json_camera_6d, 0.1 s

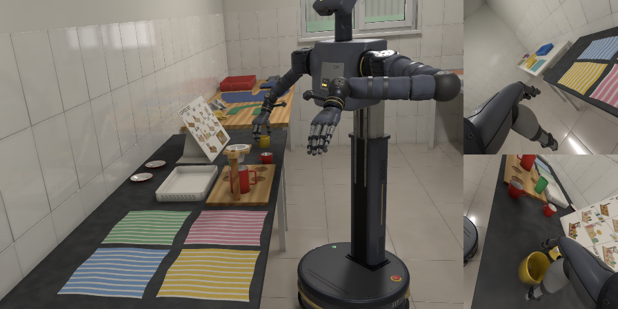R 171 -94 2382, 9 95 30, -67 28 -69, 93, tips 15 -7 124, 24 100 126, 7 101 125, -10 40 66, -21 39 60. L 266 -15 1352, -6 99 10, 53 -5 84, 96, tips 15 12 123, 21 -104 125, 4 -106 126, -13 -106 122, -28 -104 102. Base. Camera 706, -8 -95 -31
{"right": {"position": [0.171, -0.094, 2.382], "rotation": [0.736, 0.142, -0.662, -0.672, 0.278, -0.686], "gripper": 0.093, "thumb": [0.015, -0.007, 0.124], "index": [0.024, 0.100, 0.126], "middle": [0.007, 0.101, 0.125], "ring": [-0.010, 0.040, 0.066], "little": [-0.021, 0.039, 0.060]}, "left": {"position": [0.266, -0.015, 1.352], "rotation": [-0.843, -0.102, 0.527, 0.534, -0.049, 0.844], "gripper": 0.096, "thumb": [0.015, 0.012, 0.123], "index": [0.021, -0.104, 0.125], "middle": [0.004, -0.106, 0.126], "ring": [-0.013, -0.106, 0.122], "little": [-0.028, -0.104, 0.102]}, "base": [0.000, 0.000, 0.000]}

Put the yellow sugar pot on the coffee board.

{"right": {"position": [0.172, -0.084, 2.384], "rotation": [0.736, 0.143, -0.662, -0.672, 0.278, -0.686], "gripper": 0.093, "thumb": [0.015, -0.007, 0.124], "index": [0.024, 0.099, 0.126], "middle": [0.007, 0.101, 0.125], "ring": [-0.010, 0.040, 0.066], "little": [-0.021, 0.039, 0.060]}, "left": {"position": [0.266, -0.015, 1.352], "rotation": [-0.843, -0.102, 0.527, 0.534, -0.049, 0.844], "gripper": 0.096, "thumb": [0.015, 0.012, 0.123], "index": [0.021, -0.106, 0.125], "middle": [0.004, -0.106, 0.125], "ring": [-0.013, -0.106, 0.122], "little": [-0.028, -0.105, 0.102]}, "base": [0.000, 0.000, 0.001]}
